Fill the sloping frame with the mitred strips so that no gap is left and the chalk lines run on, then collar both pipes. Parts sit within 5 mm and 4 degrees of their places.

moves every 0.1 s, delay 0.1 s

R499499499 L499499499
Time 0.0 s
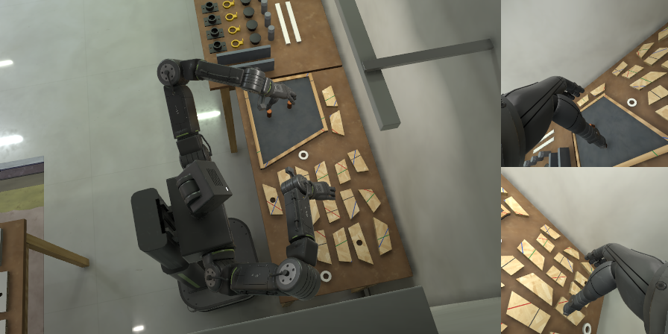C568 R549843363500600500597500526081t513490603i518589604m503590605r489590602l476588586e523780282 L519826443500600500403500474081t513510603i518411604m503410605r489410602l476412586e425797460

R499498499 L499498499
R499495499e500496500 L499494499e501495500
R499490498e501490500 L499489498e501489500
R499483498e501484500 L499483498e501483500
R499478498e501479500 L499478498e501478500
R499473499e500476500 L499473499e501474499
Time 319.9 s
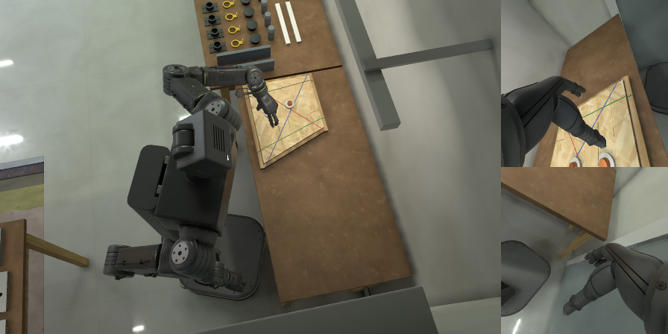C568 R469890297468595505593532484081t513490603i518589604m503590605r489590602l476588586e392816301 L506869455500600500435500576081t513510603i520412605m505411606r492466555l482467550e427801455

hold
hold
hold
hold
hold
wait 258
done
